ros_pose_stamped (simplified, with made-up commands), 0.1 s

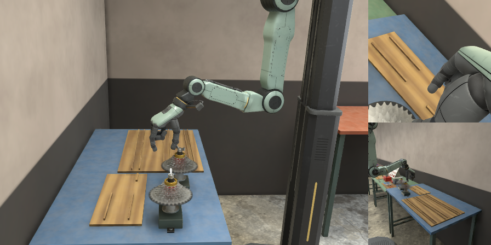R 493 201 183, 0 0 -100, 91 43 0, 33, tips 22 20 149, 20 92 150, 8 52 90, -13 49 79. Base. Camera 298 1452 678, 9 -95 -30, -99 -10 2
pose: {position: {x: 0.4929, y: 0.2015, z: 0.1826}, orientation: {x: 0.536, y: 0.844, z: 0.000, w: 0.001}}
gripper: {position: 0.0333}
thumb: {thumb_x: 0.0224, thumb_y: 0.0200, thumb_z: 0.1487}
index: {index_x: 0.0198, index_y: 0.0925, index_z: 0.1501}
middle: {middle_x: 0.0082, middle_y: 0.0524, middle_z: 0.0899}
ring: {ring_x: -0.0133, ring_y: 0.0488, ring_z: 0.0794}
base: {forward: 0.0000, left: 0.0000, turn_left: 0.000}

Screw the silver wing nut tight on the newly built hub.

pose: {position: {x: 0.4721, y: 0.1782, z: 0.1825}, orientation: {x: 0.565, y: 0.825, z: 0.000, w: 0.000}}
gripper: {position: 0.0323}
thumb: {thumb_x: 0.0195, thumb_y: 0.0209, thumb_z: 0.1487}
index: {index_x: 0.0199, index_y: 0.0927, index_z: 0.1499}
middle: {middle_x: 0.0077, middle_y: 0.0523, middle_z: 0.0897}
ring: {ring_x: -0.0133, ring_y: 0.0490, ring_z: 0.0799}
base: {forward: 0.0001, left: 0.0000, turn_left: 0.000}
